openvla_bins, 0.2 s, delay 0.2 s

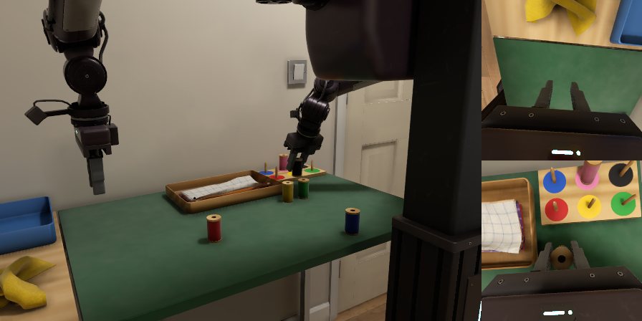R 174 18 1206, -20 79 58, 87 -13 48, 33. L -277 45 723, -2 95 32, -49 -29 82, 32. Base. Camera 1164, -2 -97 -24

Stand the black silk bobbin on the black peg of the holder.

141 112 150 128 129 128 67 128 128 128 128 128 128 74 128 128 128
